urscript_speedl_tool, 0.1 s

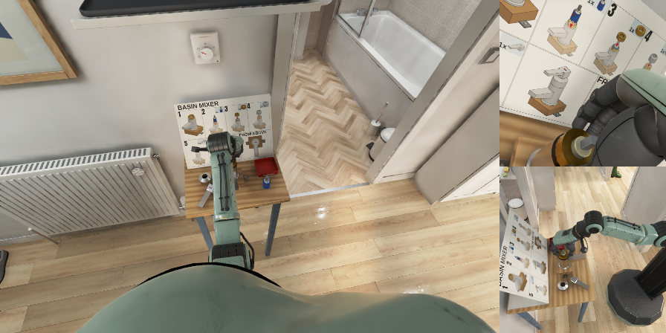R -81 765 615, 1 100 0, 20 0 98, 43, tips 20 24 148, 31 86 150, 8 86 150, -13 49 77. Camera 1758, 0 80 61, 100 0 0

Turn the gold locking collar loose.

speedl(in_tool([0.000, 0.000, 0.000, -0.01, -0.01, -1.29]), a=5)
rq_move(195)
set_thumb([0.011, 0.047, -0.011])
set_index([-0.002, -0.026, -0.002])
set_middle([0.000, -0.025, -0.003])
set_ring([0.000, -0.010, -0.003])
